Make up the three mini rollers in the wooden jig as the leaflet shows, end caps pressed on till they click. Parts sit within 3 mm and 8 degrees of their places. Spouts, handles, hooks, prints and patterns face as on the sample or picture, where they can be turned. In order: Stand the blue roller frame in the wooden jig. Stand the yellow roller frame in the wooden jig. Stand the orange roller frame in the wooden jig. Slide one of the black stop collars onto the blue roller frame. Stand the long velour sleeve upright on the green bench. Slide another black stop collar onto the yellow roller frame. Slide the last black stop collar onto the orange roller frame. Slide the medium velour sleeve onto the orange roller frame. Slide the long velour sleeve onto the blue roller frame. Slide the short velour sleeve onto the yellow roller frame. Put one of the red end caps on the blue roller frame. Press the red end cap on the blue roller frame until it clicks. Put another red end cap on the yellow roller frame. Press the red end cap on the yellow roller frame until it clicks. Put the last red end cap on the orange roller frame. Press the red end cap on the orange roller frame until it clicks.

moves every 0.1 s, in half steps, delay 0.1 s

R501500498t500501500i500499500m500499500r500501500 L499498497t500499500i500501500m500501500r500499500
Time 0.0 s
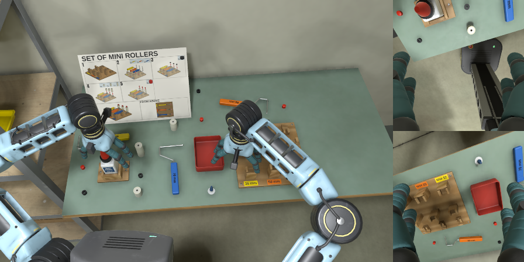C558 R526720362500600500403500525112t519434631i519566631m481566631r481434631e571677301 L429716365500600500597500475112t519566631i519434631m481434631r481566631e364675326

R512500493500492500500t500512500i500488500m500488500r500512500 L502506497500510500500t500488500i500512500m500512500r500488500
R529500488500480500500 L507516497500524500500
R555510479500462500500t500511500i500489500m500489500r500511500 L513532499498546499500t500489500i500511500m500511500r500489500
R582522470500442500500t500510499i500490499m500490499r500510499 L520546499497568501500t500489500i500511500m500511500r500489500
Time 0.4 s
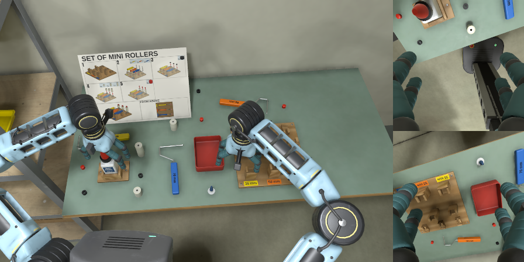C558 R531721360500600500401500512091t519447631i519554632m481554632r481446632e574678299 L430719365500600499592500460092t519554631i519446631m481446631r481554631e365676326

R603538465500428500500t500511500i500490500m500490500r500510500 L523556498496586499500t500489500i500511500m500511500r500489500
R612550461500418500500t500511500i500489500m500489500r500511500 L526564498497596498500t500489500i500511500m500511500r500489500e513514520
R616562459500412500500t500512500i500489500m500489500r500511500 L526568498496600495500t500489500i500511500m500511500r500489500
R616566459500410500500t500512500i500489500m500489500r500511500 L526568498496602495500t500489500i500511500m500511500r500489500
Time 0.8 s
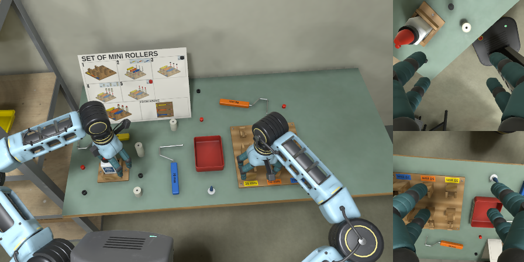C558 R547728355499600500404500473069t519459631i519544631m481544631r481457631e584685289 L434728365500600497565498424069t519542631i519456631m481456631r481544631e366678330

R609568462498412499500t500512500i500489500m500489500r500511500 L526568498496604495500t500489500i500511500m500511500r500489500
R601566464499418497500t500511500i500489500m500489500r500511500 L526568498494604494500t500495500i500510500m500510500r500490500
R579558471499430497500t500505500i500489500m500489500r500511500 L524570499496604492500t500495500i500505500m500505500r500495500e519520525
R555548479501446498500t500505500i500495500m500495500r500505500 L524570499496602492500t500499499i500501499m500501499r500499499
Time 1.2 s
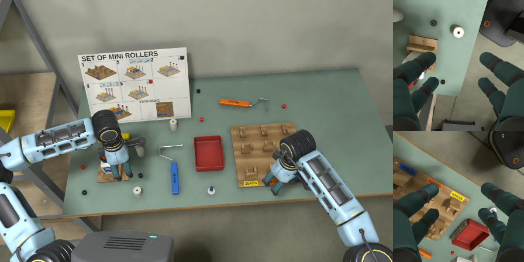C558 R565740349499600500429500430042t519472631i519530632m481530632r481470632e591691278 L438741365500600493505493400048t519532631i519468632m481468632r481533632e369682334

R530532487500464500500i500495500m500495500r500505500 L524570499497602491500t500490498i500512497m500512497r500488497
R514518493t500509498i500488497m500488497r500512497 L523568498497602491500t500498499i500503499m500503499r500497499
Rt500502499i500497499m500497499r500504499 L523568498497604491500t500492499i500514498m500514498r500486498
Rt500499500r500501500 L524568499497604491500t500504501i500497501m500497501r500503501e528522526
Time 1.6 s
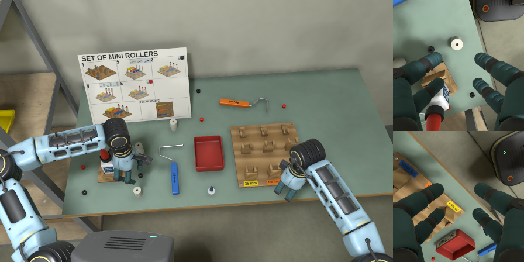C558 R568743348499600500437500422029t519477630i519523630m481523630r481477630e592693275 L442752365500600491449492414034t519525630i519476630m481476630r481524630e373686338

L526568500496602488500
Ri500502501m500502501r500497501 L529566500496602488500t500505501
L530562498496600488500
L533556498497596486500
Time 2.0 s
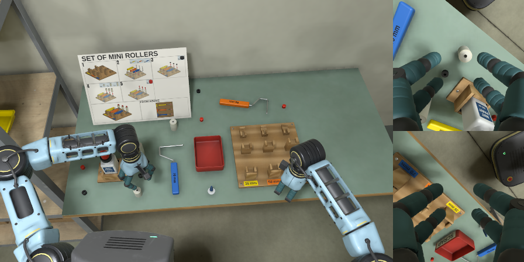C558 R568743348499600500437500422035t519474631i519526631m481526631r481474631e592694275 L447762365500599488414494450043t519530631i519471631m481471631r481529631e378690342

L533546498498584489500e533520522
L527532499499566490500e531512518
L520518499499542494500
L511508498501522496500
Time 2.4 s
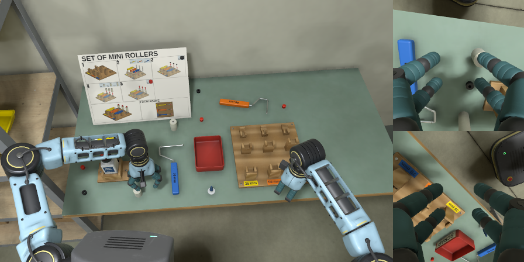C558 R568743348499600500437500422035t519474631i519526631m481526631r481474631e592693275 L451768365501599486401499488044t519530631i519470631m481470631r481530631e382693345

hold
hold
hold
L498498499500500500500
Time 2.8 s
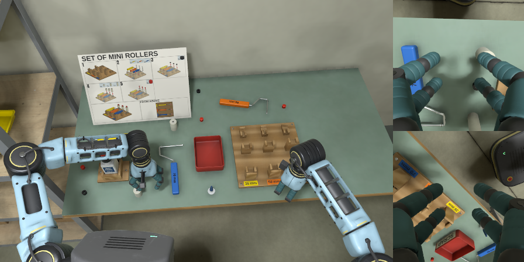C558 R568743348499600500437500422035t519474631i519526631m481526631r481474631e592693275 L452769365501599486400500492044t519530631i519470631m481470631r481530631e383693345

hold
hold
R498496496
hold
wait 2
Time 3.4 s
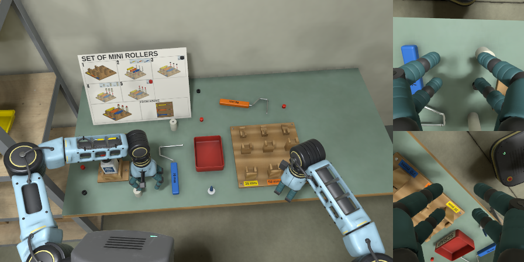C558 R568743348499600500437500422035t519474631i519526631m481526631r481474631e592693275 L452769365501599486400500492044t519530631i519470631m481470631r481530631e383693345

hold
B504498500
B514492501
B527485502
B538479502
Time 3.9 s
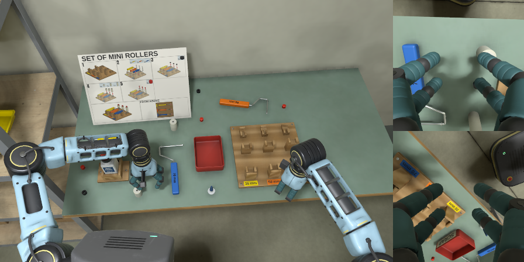C558 R571742352500600501437500422035t519474631i519526631m481526631r481474631e596693280 L455768369502599487400500492044t519530631i519470631m481470631r481530631e387693350

B544476502
B544475502
B539478502
R494494491501500498500 B530483501
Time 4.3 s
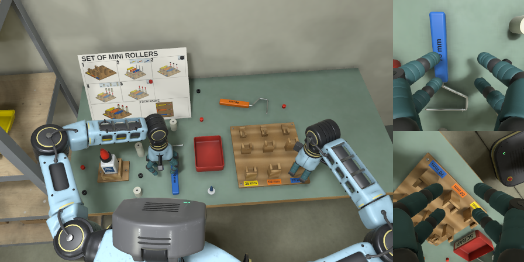C558 R585744368499600500438499422035t519474631i519526631m481526631r481474631e610693296 L469769384501599486400500491044t519530631i519470631m481470631r481530631e401693364

L492496490 B518490501
hold
hold
hold
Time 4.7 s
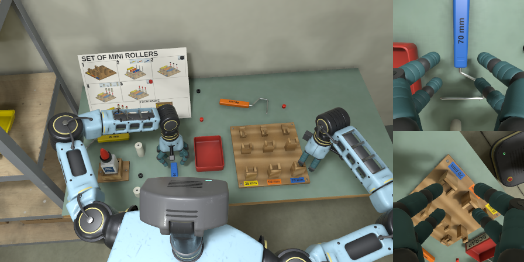C558 R589743372500600500438500422035t519474631i519526631m481526631r481474631e614693300 L473768388501599486400500491044t519530631i519470631m481470631r481530631e404693368

hold
hold
hold
hold
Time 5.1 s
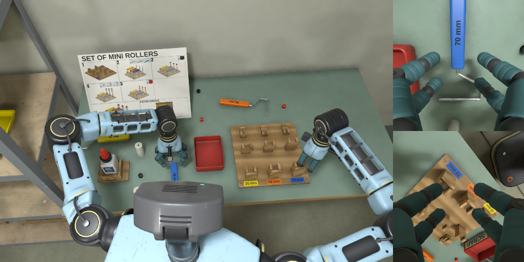C558 R589743373500600500438500422035t519474631i519526631m481526631r481474631e613693300 L473769389501599486400500491044t519530631i519470631m481470631r481530631e404693368

hold
hold
hold
hold
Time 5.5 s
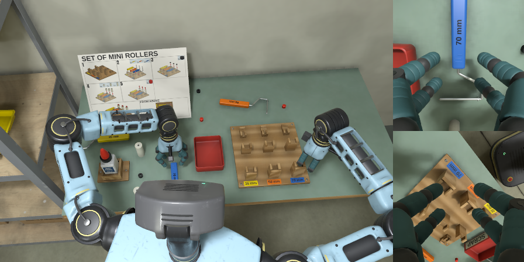C558 R589743372500600500438500422035t519474631i519526631m481526631r481474631e614693300 L473769388501599486400500491044t519530631i519470631m481470631r481530631e404693368

L499522497
L499546494
L498570492
L500580493
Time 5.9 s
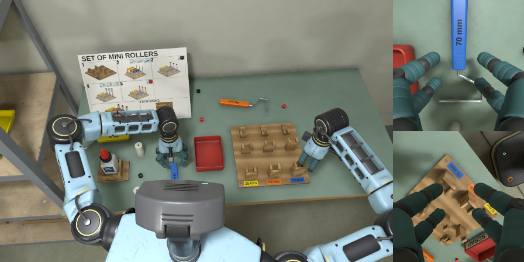C558 R589743372500600500438500422035t519474631i519526631m481526631r481474631e614693300 L473773388501599486400500491044t519530631i519470631m481470631r481530631e405695369

L499570494
L498552496
L498530496
hold
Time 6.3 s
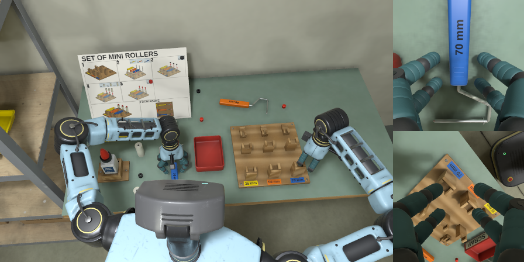C558 R589743373500600500438500422035t519474631i519526631m481526631r481474631e614693300 L473784388501599486400500491044t519530631i519470631m481470631r481530631e406700370

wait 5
L498498499
hold
hold
L499498497t500488500i500512500m500512500r500488500
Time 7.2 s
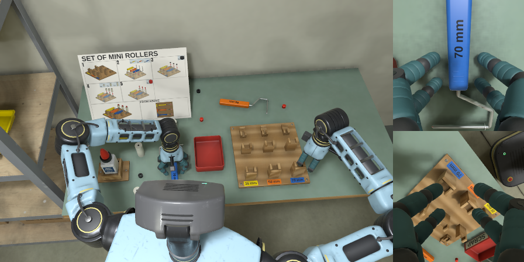C558 R589743372500600500438500422035t519474631i519526631m481526631r481474631e614693300 L473785387501599486400500491043t519530631i519471631m481471631r481529631e406700370

hold
Lt500488500i500512500m500512500r500488500
Lt500495498i500507498m500507498r500493498
Lt500483493i500525489m500525489r500475489
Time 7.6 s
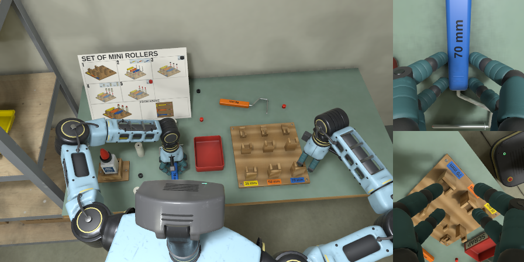C558 R589743372500600500438500422035t519474631i519526631m481526631r481474631e614693300 L473785387501599486400500491023t519519631i519480631m481480631r481520631e406700370

Lt500471483i500542472m500542472r500458472
R496498499501492503500 L498486499t500465478i500548461m500548461r500452461
R490494501500478507500 L501462498501498498500t500466478i500548460m500548460e497482498
R483492503499458512500 L524436499504494491500i500549459m500548459r500453461e495470497
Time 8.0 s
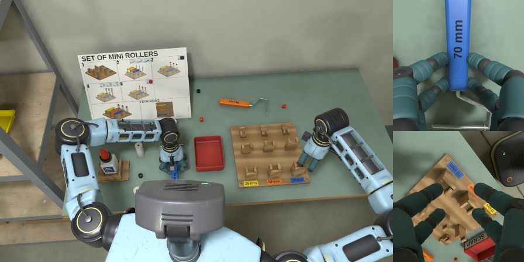C558 R589743373499600500441499419035t519474631i519526631m481526631r481474631e614693300 L473783387501599487400500491019t519516629i519482630m481482630r481517630e406699369

R475490505500436519500 L562420500510486481500t500467479
R468488508502420526500 L597412502517478468500
R465488510505410529500 L621410501520474458500
R463488512511406531500 L631408501519472453500e520478506
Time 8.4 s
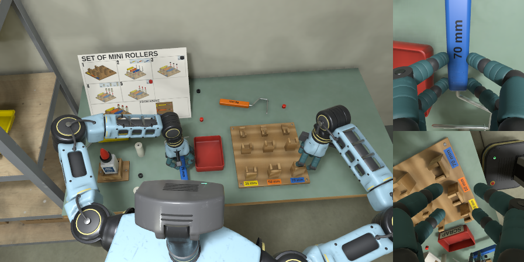C558 R583741374485599497484494401035t519474631i519526631m481526631r481474631e613694302 L489768388519598497404518480019t519516629i519482630m481482630r481517630e407695369

R462488511515404532500 L636406501520472448500e526478508
R462488511518406534500 L638408502518470447500e534480510
R460490510523406534500 L640412502518472444500e540486512
R460492510525406535500 L643424501515472445500
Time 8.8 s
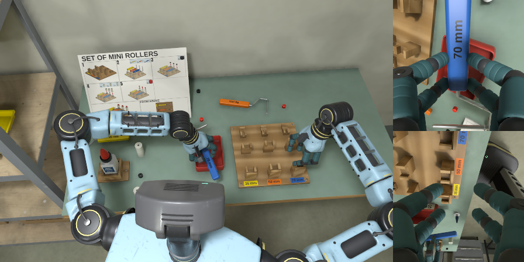C558 R578739376471596495531504405035t519474631i519526631m481526631r481474631e612695305 L509755389542590510415543470019t519516629i519482630m481482630r481517630e412691371

R459492511529408536500 L645440502513474444500
R461492512533410537500 L630458502510478449500
R461492512538412537500 L605476500508484459500
R460492510542414538500 L570488499505490470500
